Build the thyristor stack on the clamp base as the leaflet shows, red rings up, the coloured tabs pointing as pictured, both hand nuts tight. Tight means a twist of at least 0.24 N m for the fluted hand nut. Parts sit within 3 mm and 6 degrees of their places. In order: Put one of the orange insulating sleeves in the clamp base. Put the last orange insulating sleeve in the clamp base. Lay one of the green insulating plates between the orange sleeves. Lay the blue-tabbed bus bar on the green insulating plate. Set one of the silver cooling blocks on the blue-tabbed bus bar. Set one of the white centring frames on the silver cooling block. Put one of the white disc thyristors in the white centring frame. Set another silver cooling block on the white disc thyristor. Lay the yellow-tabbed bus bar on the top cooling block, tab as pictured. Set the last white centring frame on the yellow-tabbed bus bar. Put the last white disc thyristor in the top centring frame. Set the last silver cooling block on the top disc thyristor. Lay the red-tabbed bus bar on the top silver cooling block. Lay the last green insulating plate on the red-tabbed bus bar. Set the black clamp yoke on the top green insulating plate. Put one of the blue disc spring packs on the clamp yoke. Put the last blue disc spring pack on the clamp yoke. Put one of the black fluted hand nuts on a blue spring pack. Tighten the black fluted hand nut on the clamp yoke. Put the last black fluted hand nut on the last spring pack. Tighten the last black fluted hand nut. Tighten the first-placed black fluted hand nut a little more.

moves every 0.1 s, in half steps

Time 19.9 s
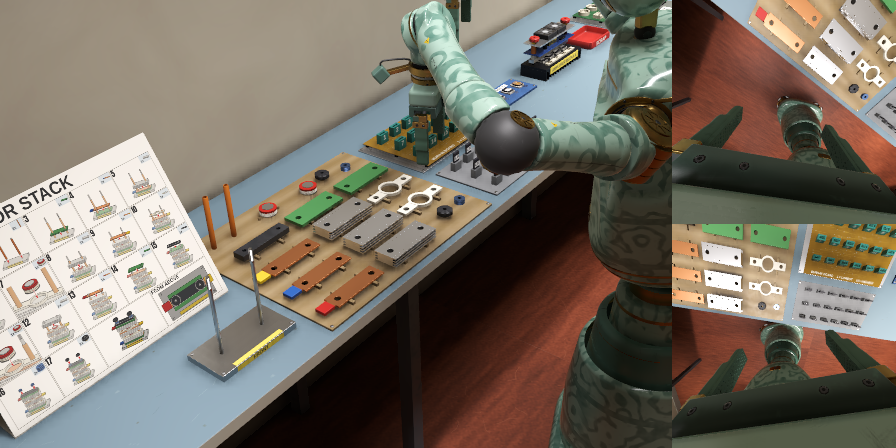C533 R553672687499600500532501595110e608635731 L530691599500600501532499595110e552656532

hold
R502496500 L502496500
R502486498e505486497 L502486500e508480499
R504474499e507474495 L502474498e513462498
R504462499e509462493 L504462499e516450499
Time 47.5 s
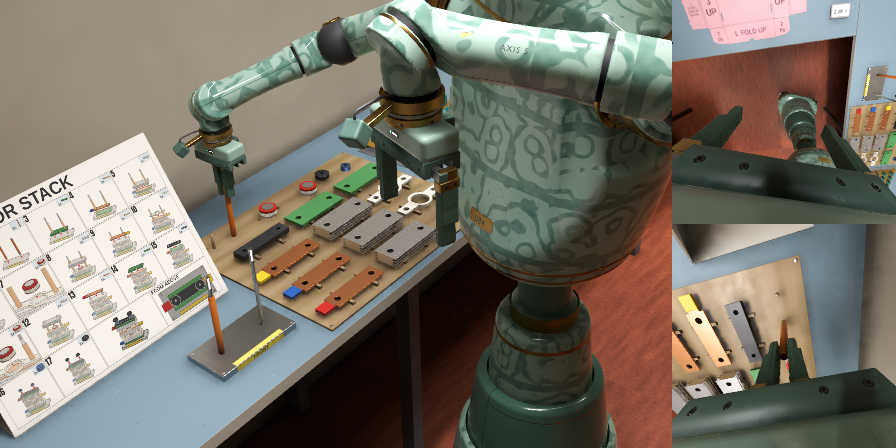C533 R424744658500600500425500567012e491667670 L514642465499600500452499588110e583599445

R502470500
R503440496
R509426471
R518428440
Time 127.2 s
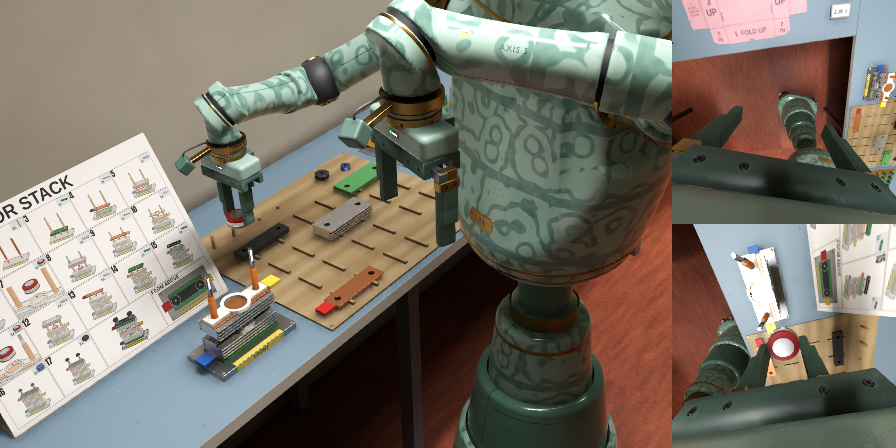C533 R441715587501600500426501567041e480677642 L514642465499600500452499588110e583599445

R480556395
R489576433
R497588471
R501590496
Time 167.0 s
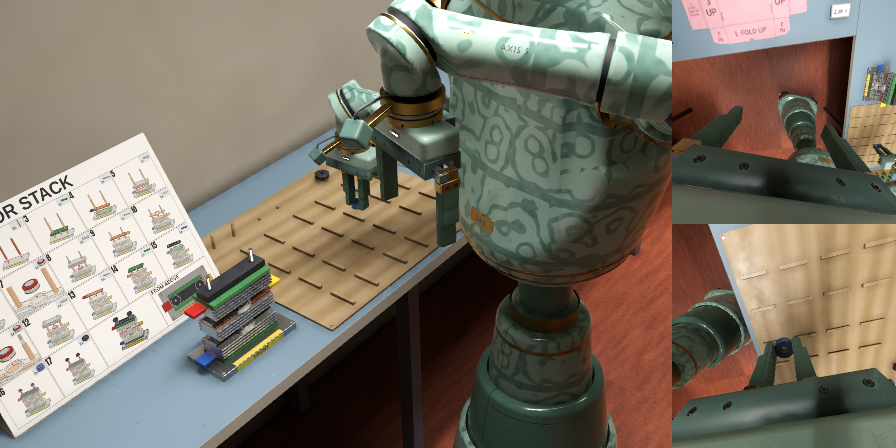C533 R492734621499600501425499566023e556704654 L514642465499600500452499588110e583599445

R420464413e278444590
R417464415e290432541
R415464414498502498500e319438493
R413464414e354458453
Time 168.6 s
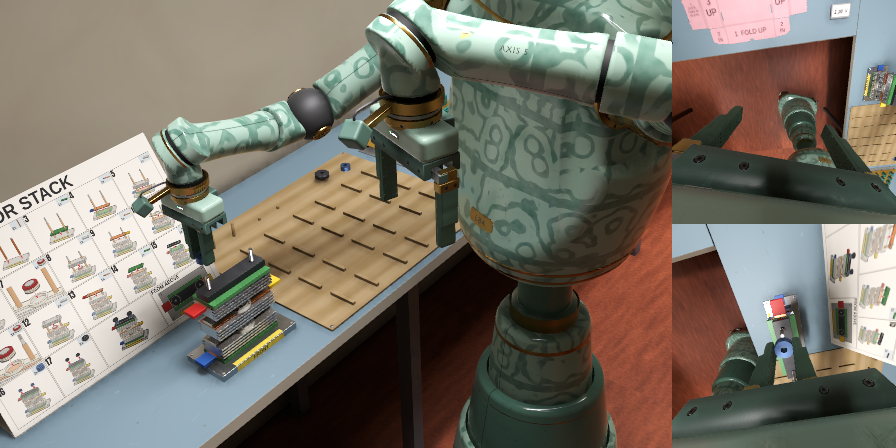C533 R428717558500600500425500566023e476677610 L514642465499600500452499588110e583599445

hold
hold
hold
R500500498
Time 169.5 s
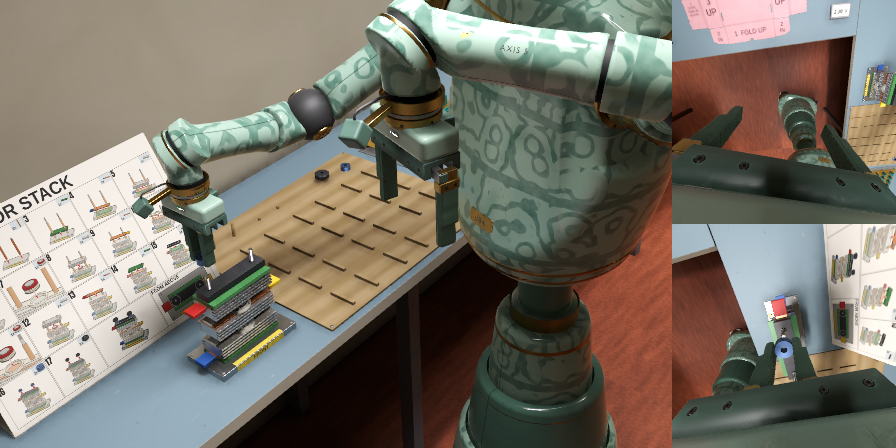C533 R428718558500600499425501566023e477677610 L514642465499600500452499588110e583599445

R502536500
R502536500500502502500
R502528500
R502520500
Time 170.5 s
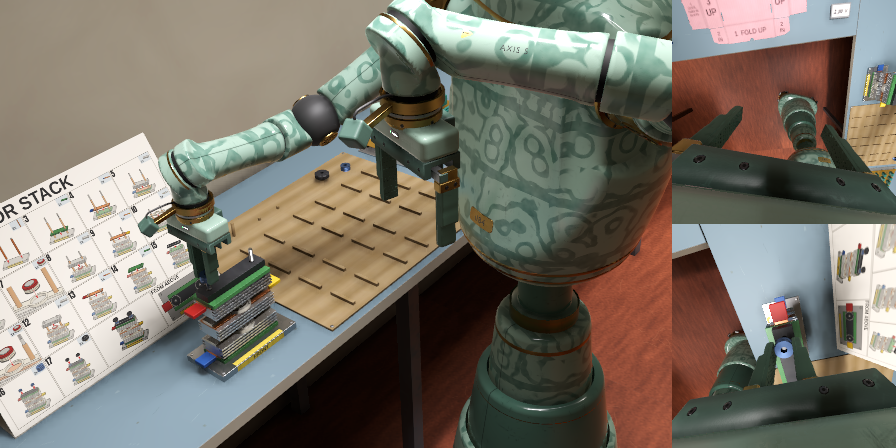C533 R428727557499600499426500567023e479680610 L514642465499600500452499588110e583599445

R502498502
hold
R500498502
R500498502
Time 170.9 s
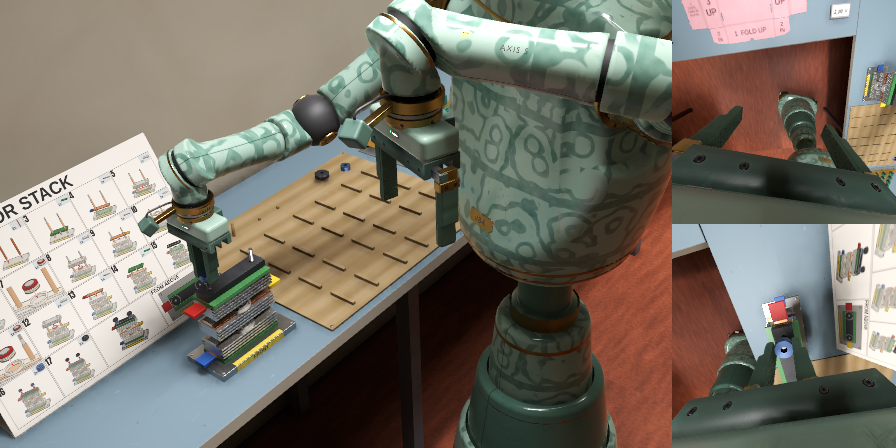C533 R428726558500600499426500567023e479680610 L514642465499600500452499588110e583599445

hold
hold
R500514500
R500526498
R500528498
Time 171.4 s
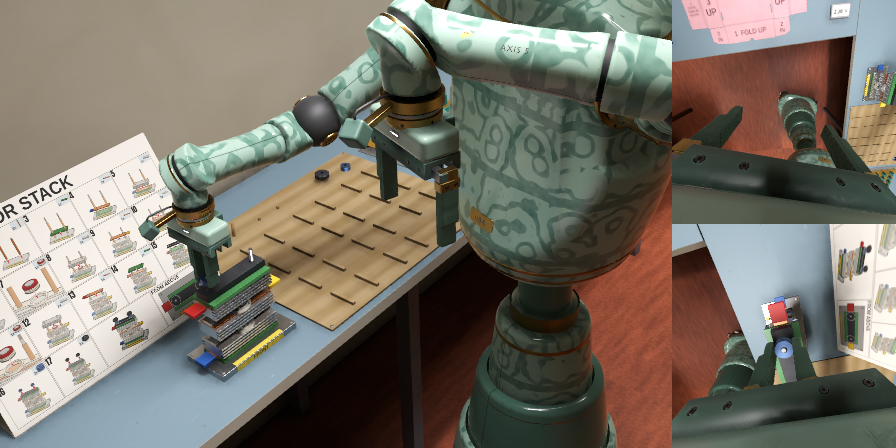C533 R428729557500600499426500567023e479681609 L514642465499600500452499588110e583599445

R500520498
R502510500
hold
hold
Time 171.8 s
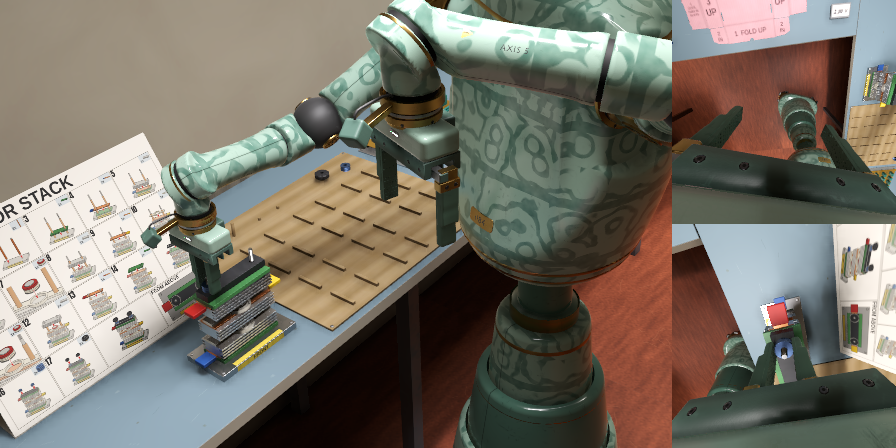C533 R428732557499600499426500567023e480681609 L514642465499600500452499588110e583599445

hold
R499502506
R500504510
R505504507
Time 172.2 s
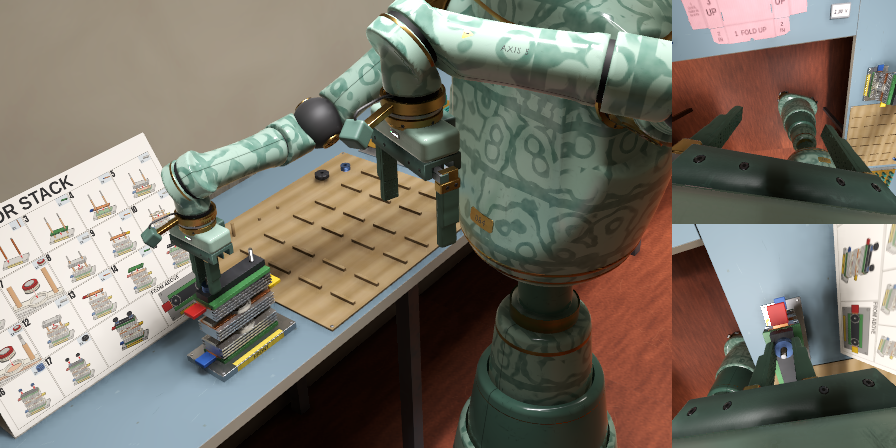C533 R428732558500600498426501567023e480682610 L514642465499600500452499588110e583599445

R506504503
R500504502
R492504501
R496504501
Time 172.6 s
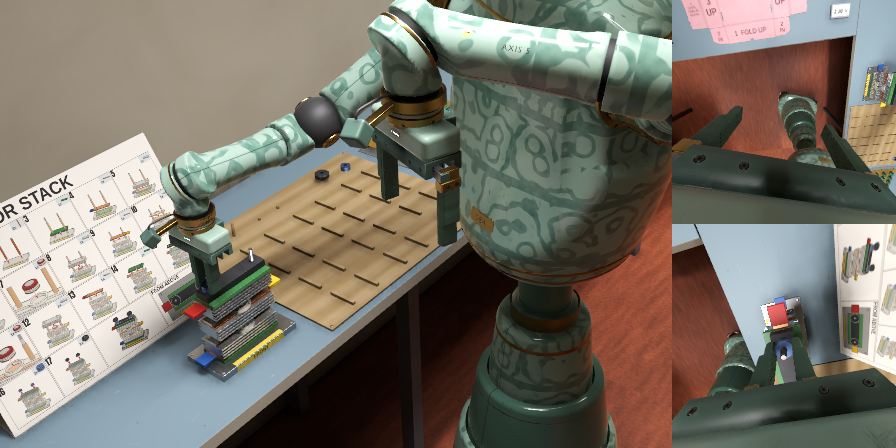C533 R428732558500600499426501567022e480681609 L514642465499600500452499588110e583599445

R500504502
hold
hold
hold
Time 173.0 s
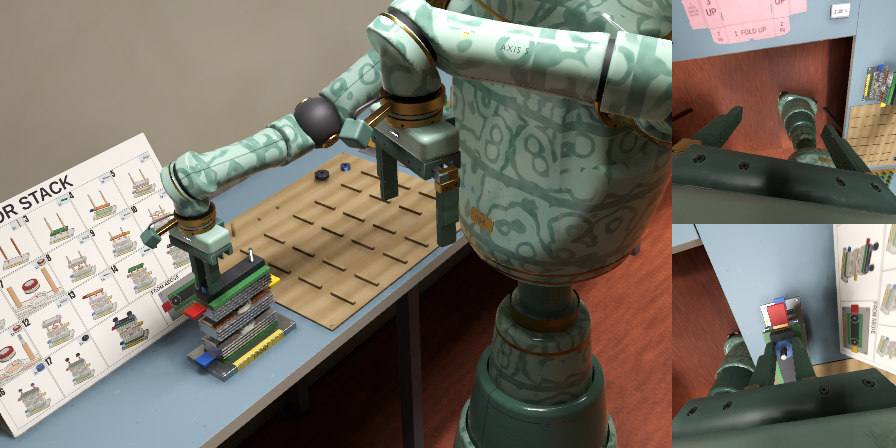C533 R428732558500600499426500567022e480681609 L514642465499600500452499588110e583599445

R500504498
R501504494
R502504502
R500504512
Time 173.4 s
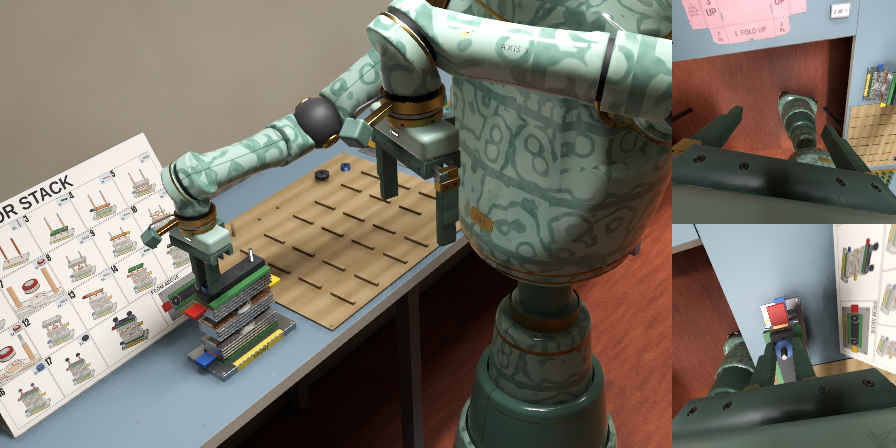C533 R428732558499600499426500567022e480681609 L514642465499600500452499588110e583599445

R506504511
R510504504
R500504500
R492504501
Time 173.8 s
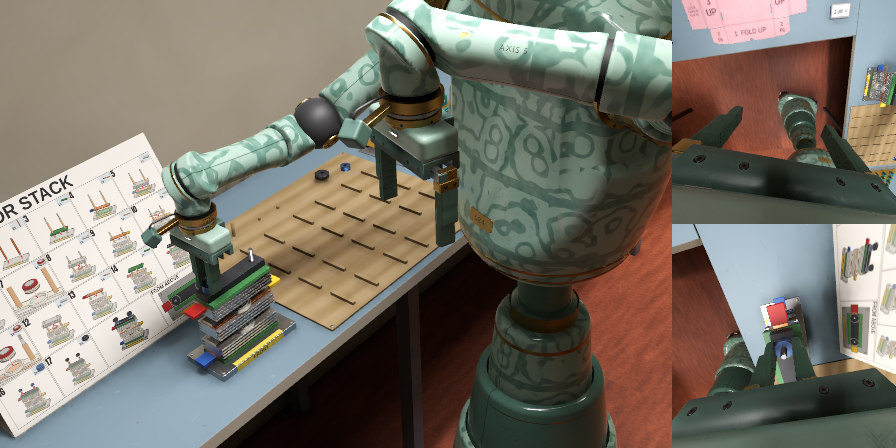C533 R428732558500600499426500567022e480682610 L514642465499600500452499588110e583599445

R494504501
R500504502
hold
hold
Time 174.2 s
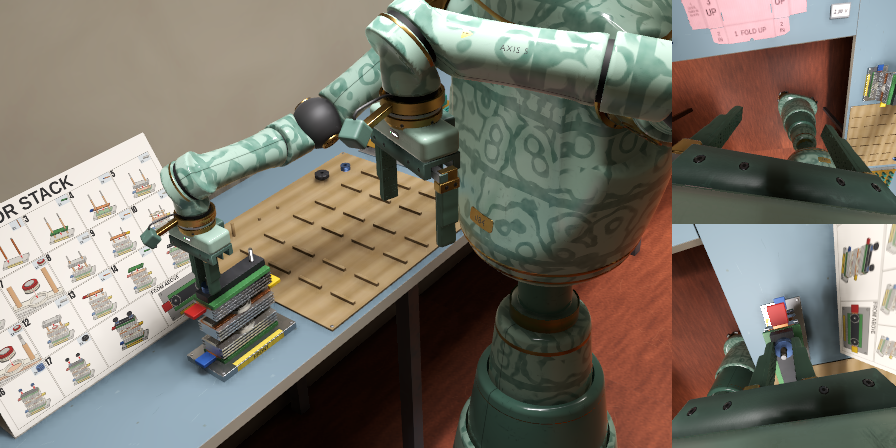C533 R428732558500600499426500567022e480681609 L514642465499600500452499588110e583599445

R502504502500500500500
hold
R499504504
R501504508
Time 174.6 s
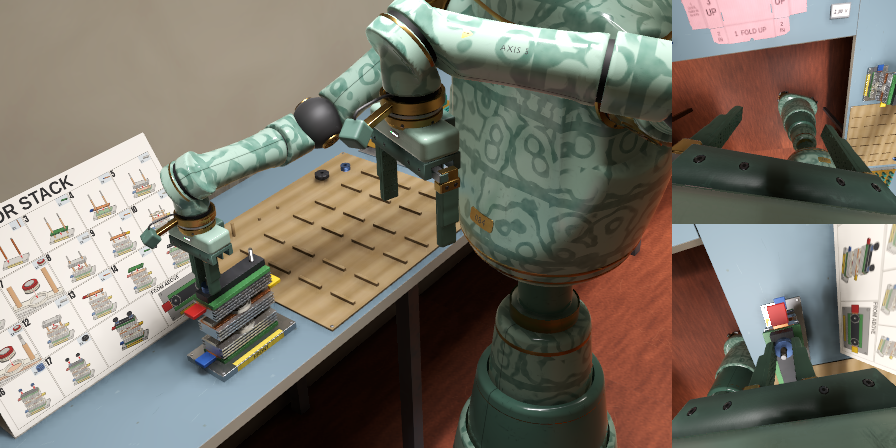C533 R428732558500600499426501567022e480681609 L514642465499600500452499588110e583599445

R500504510
R500504502
R499504494
R495504495
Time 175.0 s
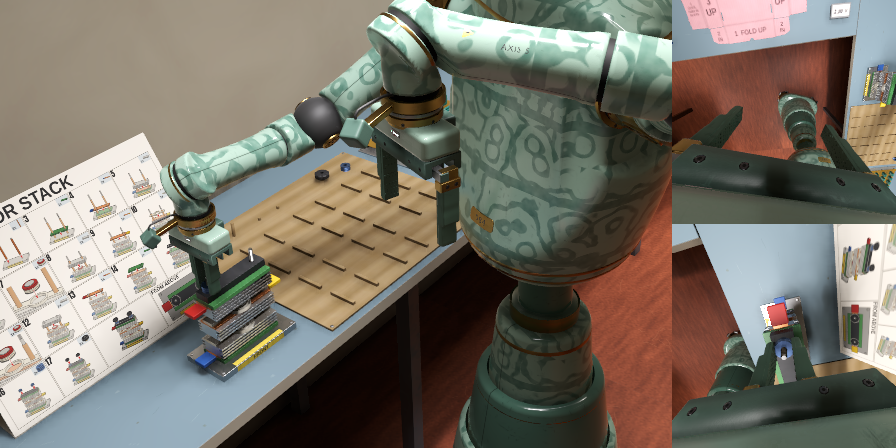C533 R428732557500600500426500567022e480681609 L514642465499600500452499588110e583599445

R491504503
R501504504
R509504506
R506504503
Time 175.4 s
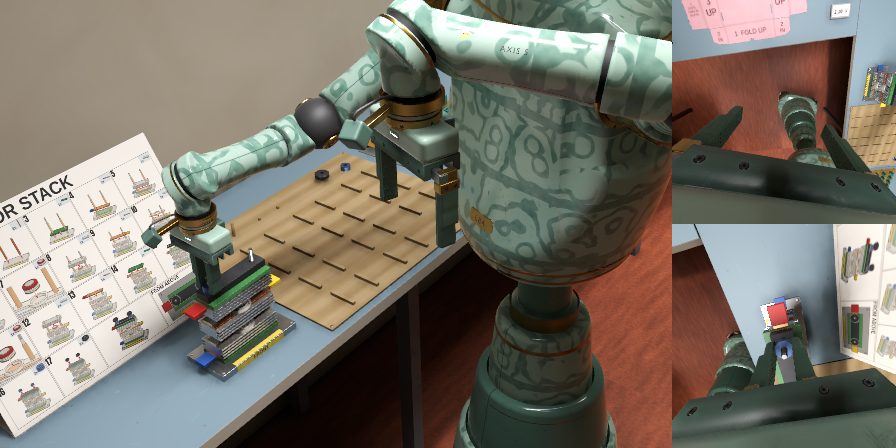C533 R428732558499600499426500567022e480682610 L514642465499600501452499588110e583599445

R500504502
hold
R500504502
hold
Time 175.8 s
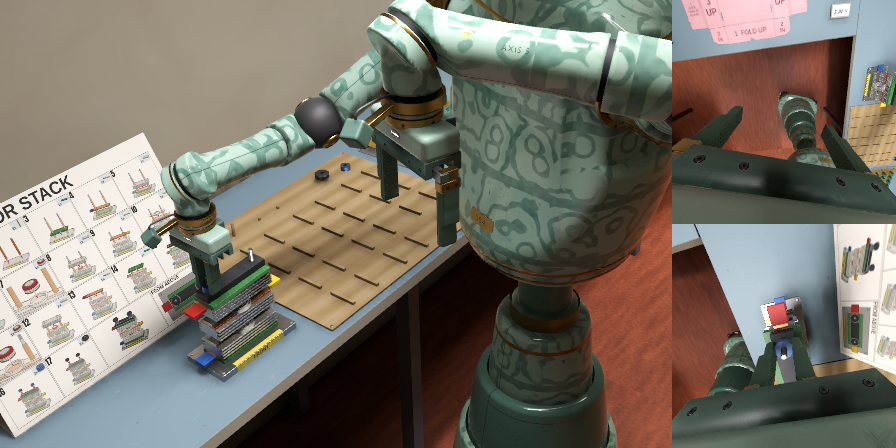C533 R428732558500600499426501567022e480681609 L514642465499600500452499588110e583599445

hold
R500496502
R500490502
R498494502
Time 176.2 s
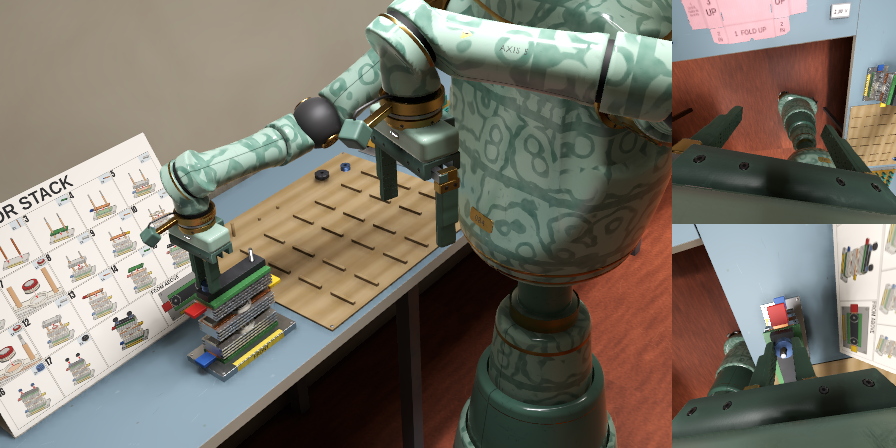C533 R428731558500600499426501567022e480681609 L514642465499600500452499588110e583599445

R496502501
hold
hold
hold
R504502503
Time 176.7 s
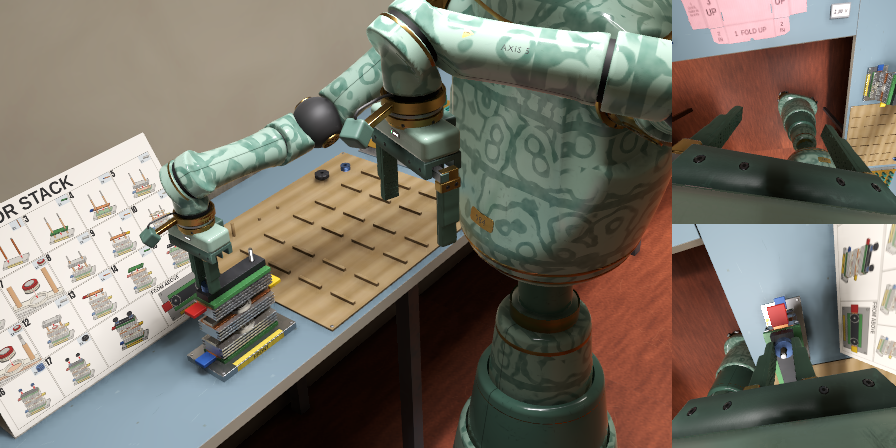C533 R428732558500600499426501567022e479681609 L514642465499600500452499588110e583599445

R510504504
R505504507
R500504510
R500502502
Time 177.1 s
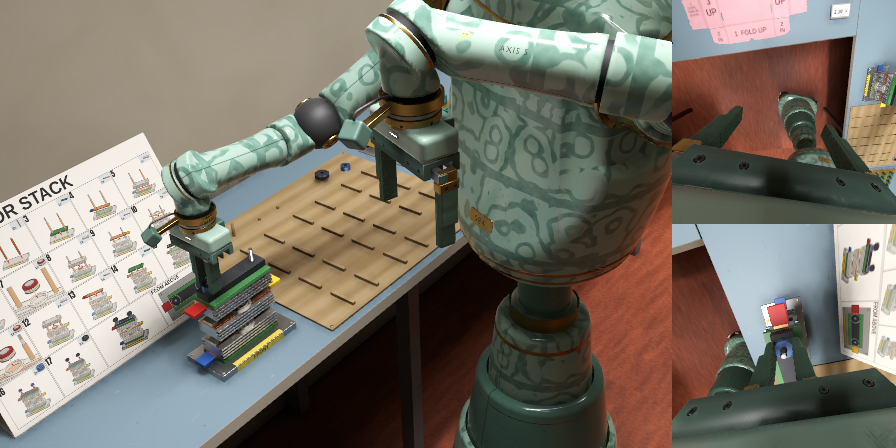C533 R428732558500600498426501567022e480682610 L514642465499600501452499588110e583599445

R499500494
R501500496
R500500502
R499500504
